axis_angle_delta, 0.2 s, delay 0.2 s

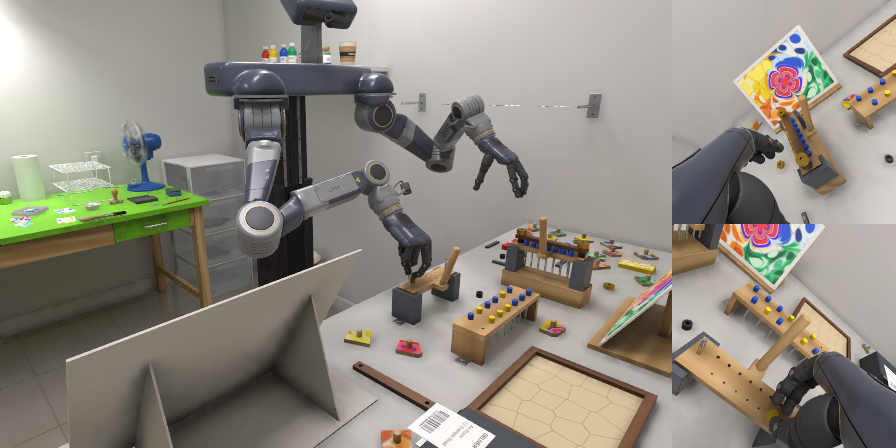R 425 -55 105, 0 0 -100, 100 2 0, 8, tips 15 35 124, 24 60 125, 6 57 124, -10 43 56, -22 42 51. L 462 270 249, 0 0 -100, -100 0 0, 96, tips 15 12 123, 21 -106 124, 4 -106 125, -13 -107 122, -28 -104 102. Base. Camera 958 -848 509, -67 68 -29, 71 70 -1

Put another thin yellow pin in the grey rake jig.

right position: 1.3 -0.2 7.3; rotation: -0.83 -0.44 0.33 0.1; gripper: 1.2; thumb: 0.0 -0.2 0.0; index: 0.0 0.0 0.0; middle: 0.0 0.4 0.1; ring: 0.0 -0.2 0.4; little: 0.0 -0.2 0.5
left position: 0.0 0.0 0.0
base: 0.0 0.0 0.0
